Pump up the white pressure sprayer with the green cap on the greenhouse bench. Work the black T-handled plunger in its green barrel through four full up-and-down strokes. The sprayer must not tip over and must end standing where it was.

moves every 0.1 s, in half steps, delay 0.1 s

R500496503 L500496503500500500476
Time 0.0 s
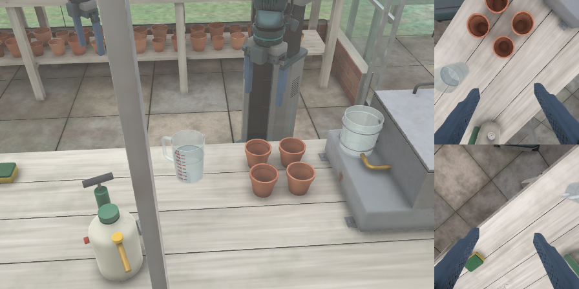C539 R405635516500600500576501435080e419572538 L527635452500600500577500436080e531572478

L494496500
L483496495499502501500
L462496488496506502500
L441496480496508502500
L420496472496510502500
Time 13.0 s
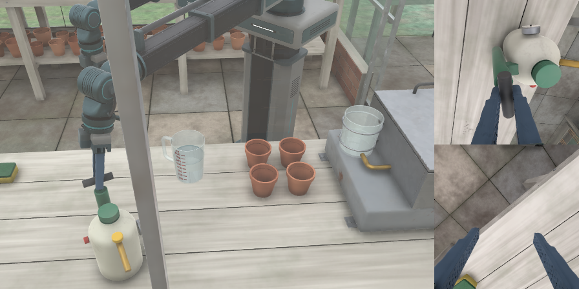C539 R405673517500600500576501435080e419610538 L430671413486597480544488411017e451610448

hold
hold
R501494501 L501492501
R501484501e499488499 L501482501e497488497
R501468501e499472499 L500466503e497472497
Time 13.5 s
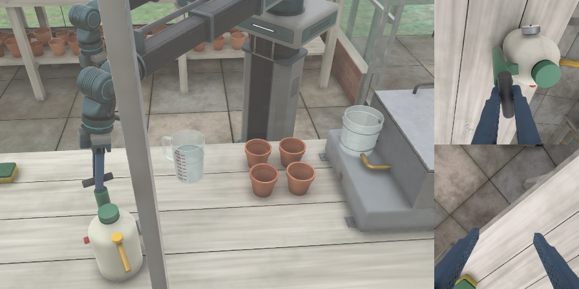C539 R405672516500600500576501435080e419610538 L430671413487597480544488411017e451609448

R502452504e499460499 L500450503e497460500
R502442504e499456499 L500440503e500456503
R500438503e499456499 L501436501e502456504
R501440501e497456497 L501438501e500456503
R501438501e499456499 L501436501e501456501
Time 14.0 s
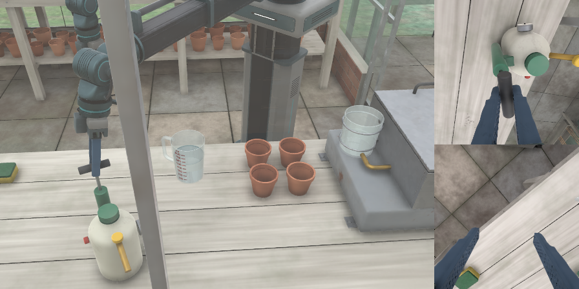C539 R405661516500600500576501435080e419599538 L430659413486597479544487411017e451599448

R501440501e499456499 L500438503e500456500
R500442503e499456499 L500440503e499456499
R500450503e499456499 L500448503e497456495
R500466503e499470499 L501464501e495470493
L502484504
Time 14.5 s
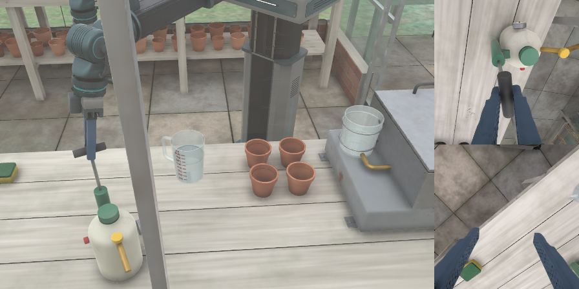C539 R405649516500600500576501435080e419587538 L430647412486597479545487411017e451587448

hold
hold
hold
hold
R501500501 L501498501
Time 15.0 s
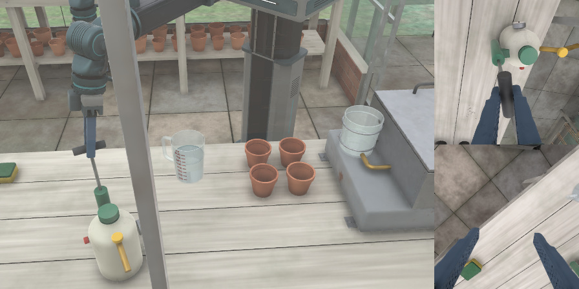C539 R405648516500600500576501435080e419585538 L430646413486597479544487411017e451585448

R501510501e499514499 L501508501e497514495
R501526501e499530499 L501524501e497530495
R500540503e499540499 L501540501e495540493
R500552503e499544499 L500550503e492544491
R501552501e499544499 L500552503e492544491
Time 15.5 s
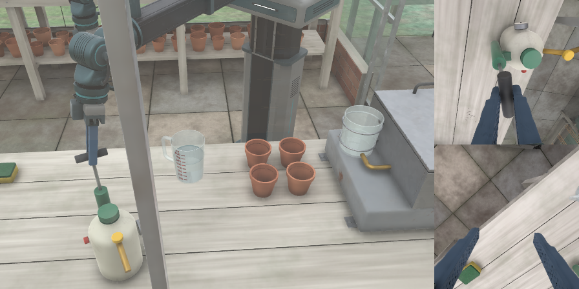C539 R405655517500600500576501435080e419591538 L430653413486597479544487411017e451591448

R501554501e499544499 L500552503e492544491
R501552501e499544499 L501550501e494544492
R500552503e499544499 L501550501e494544492
R500550503e499544499 L501548501e495544493
R501542501e499544499 L501540501e497544497
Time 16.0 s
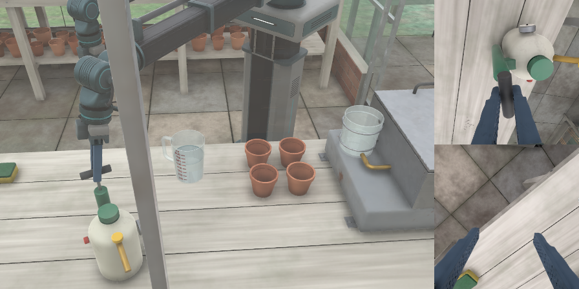C539 R405668517500600500576501435080e419604538 L430666413487597480544488411017e451603447

R501528501e499530499 L501526501e497530497
hold
L501494501
R500496500
hold
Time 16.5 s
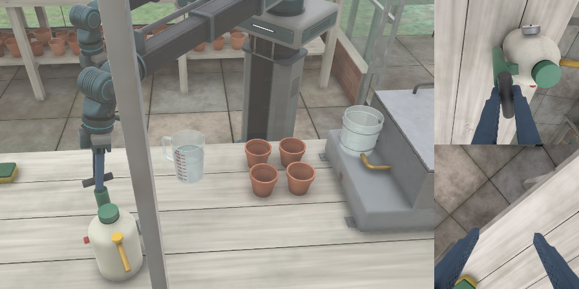C539 R405673517500600500576501435080e419610538 L430671413486597480544488411017e451610448

hold
R501494501 L501492501
R501482501e499486499 L501480501e497486500
R500466503e499470499 L500464503e497470497
R502452504e499460499 L502448504e497460500
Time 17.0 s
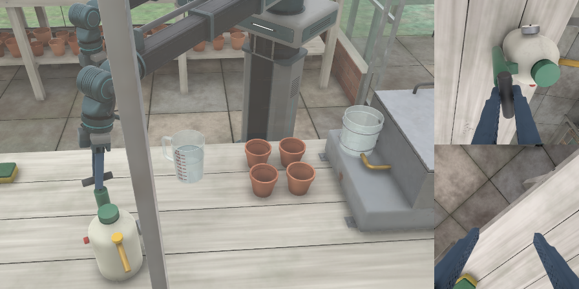C539 R405671516500600501576501435080e419609538 L430669412486597480544488411017e451609448

R502442504e499456499 L502438504e500456503
R500438503e499456499 L501434501e500456503
R500440503e497456497 L501436501e499456501
R500438503e499456499 L500436503e499456501
R501438501e499456499 L500436503e499456501
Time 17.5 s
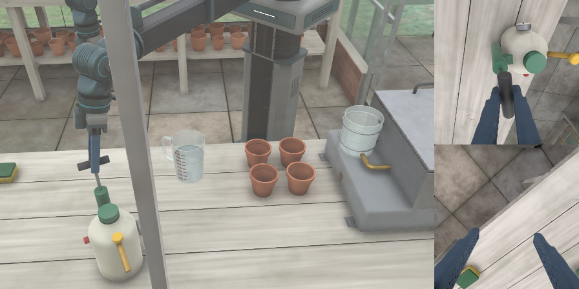C539 R405658516500600500576501435080e419597538 L430656413486597479544487411017e451597448

R501442501e499456499 L500440503e499456499
R501450501e499456499 L501448501e497456495
R500466503e499470499 L503464503e494470492
L502484504
hold
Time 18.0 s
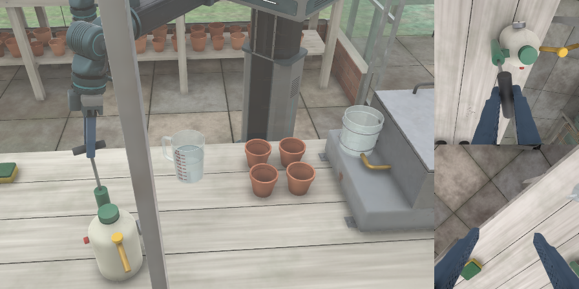C539 R405648516500600500576501435080e419585538 L430646412486597479544487411017e451585448

hold
R501498501
hold
R501502501 L501500501
R500512503e499516499 L501510501e497516495
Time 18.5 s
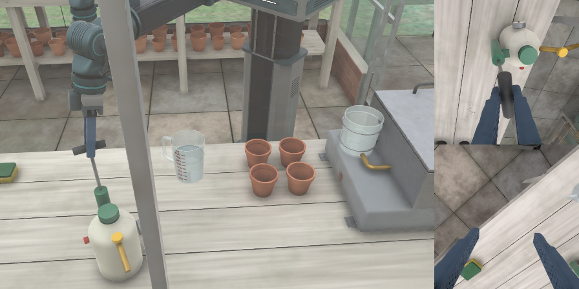C539 R405648516500600500576501435080e419585538 L430646413486597479544487411017e451585448

R500528503e499530499 L501526501e497530495
R501542501e499540499 L501540501e495540493
R501552501e499544499 L501552501e492544491
R501554501e499544499 L501552501e491544489
R501552501e499544499 L501550501e494544492
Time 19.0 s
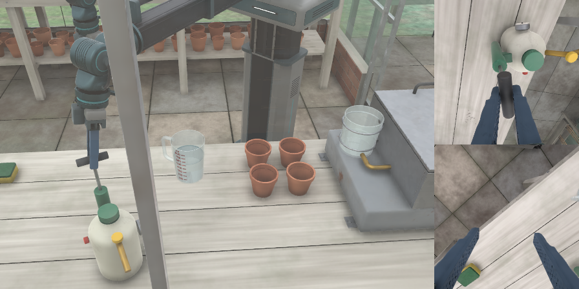C539 R405658517500600500576501435080e419594538 L430656413486597480544488411017e451594448

R501554501e499544499 L501550501e494544492
R500552503e499544499 L501550501e494544492
R500550503e499544499 L501548501e495544493
R500542500e499544499 L501540501e497544497
R500528500e499532499 L501526501e499532499
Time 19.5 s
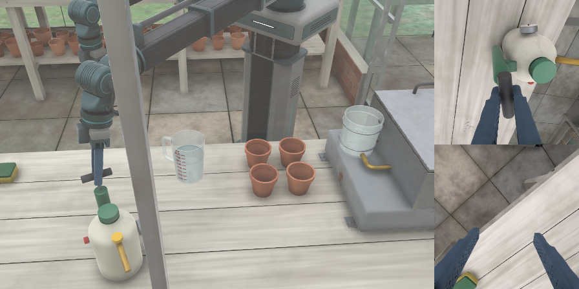C539 R405670517500600500576501435080e419606538 L430669413487597480544488411017e451606448

hold
L501496501
hold
hold
L501494501500500500500
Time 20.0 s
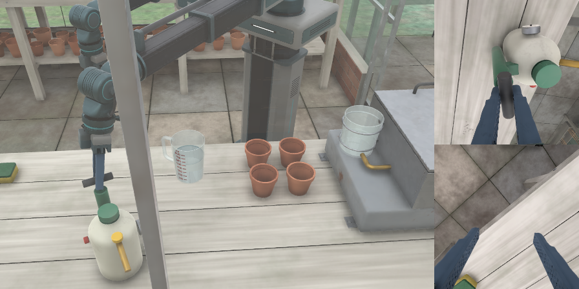C539 R405673516500600500576501435080e419610538 L430671413486597479544487411017e451610448

hold
hold
hold
L501494501500500500539
L501496501
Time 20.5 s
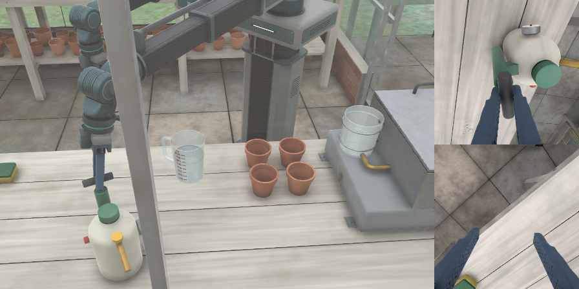C539 R405673516500600500576501435080e419610538 L430671413486597479544487411017e451610448

hold
hold
hold
hold
hold
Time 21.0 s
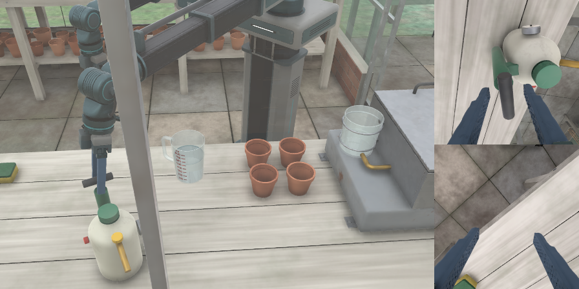C539 R405673516500600500576501435080e419610538 L430671413486597479544487411055e451610448

hold
hold
hold
hold
hold
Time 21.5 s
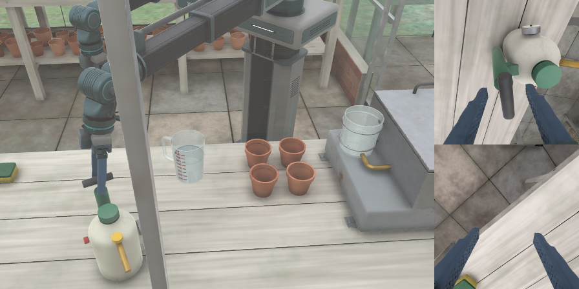C539 R405673516500600500576501435080e419610538 L430671413486597479544487411056e451610448

R501492501 L500490503
R501482501e499486499 L500480503e497486497
R500468503e499472499 L500466503e497472497
R500454503e499462499 L501452501e499462499
R500442503e499456499 L501442501e501456501
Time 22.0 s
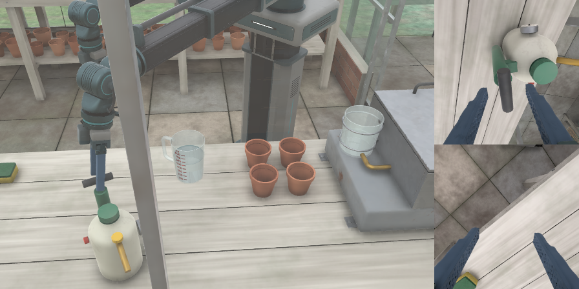C539 R405669516500600500576501435080e419607538 L430667413486597479544487411056e451607448

R501436501e499456499 L501436501e502456504
R501440501e499456499 L500440503e501456501
R500440503e500456500 L500440503e499456499
R500440503e500456500 L500440503e499456499
R500440503e499458499 L501440501e499458499
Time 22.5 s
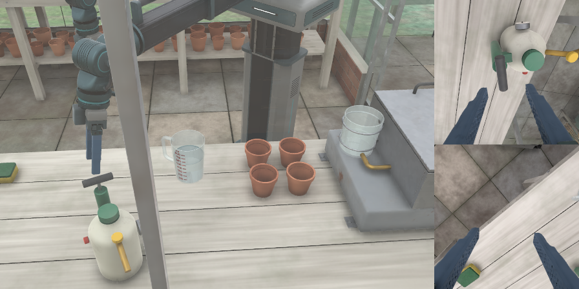C539 R405656516500600500576501435080e419594538 L430654413485597478544487411056e452594449

R501438501e499456499 L501440501e499456499
R501440501e499456499 L501442501e499456499
R503442503e500456500 L500442503e497456497
R502450504e500456500 L500450503e496456496
R500462503e499466499 L500462503e495466493
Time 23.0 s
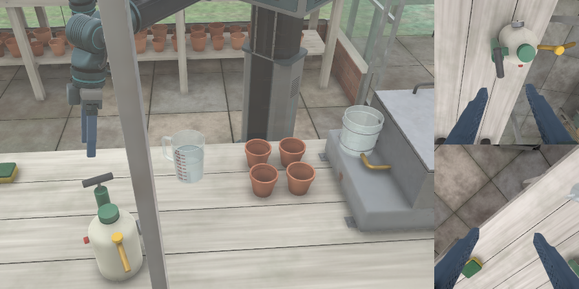C539 R405644516500600500576501435080e419582538 L430642413486597479544487411056e452582448

hold
hold
hold
hold
hold
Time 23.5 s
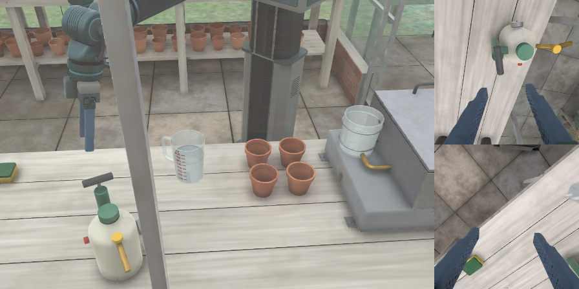C539 R405641516500600500576501435080e419578538 L430639413486597480544488411056e451578448

hold
hold
hold
hold
hold
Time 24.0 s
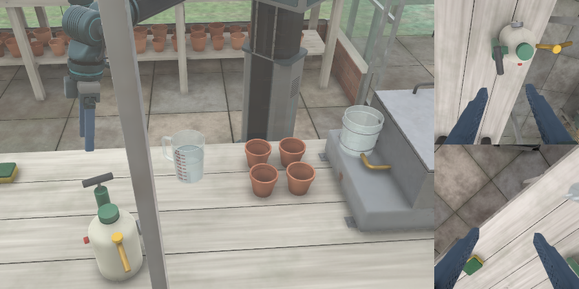C539 R405641516500600500576501435080e419578538 L430639413486597479544487411056e451578448

hold
hold
hold
hold
hold
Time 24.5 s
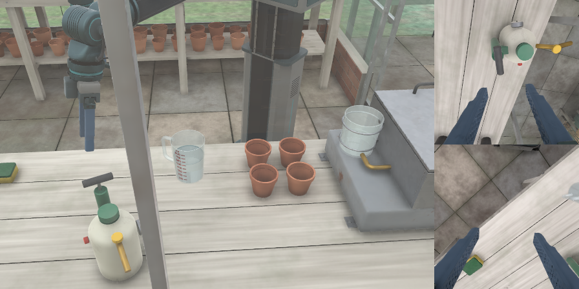C539 R405641516500600500576501435080e419578538 L430639413486597479544487411056e451578448

done
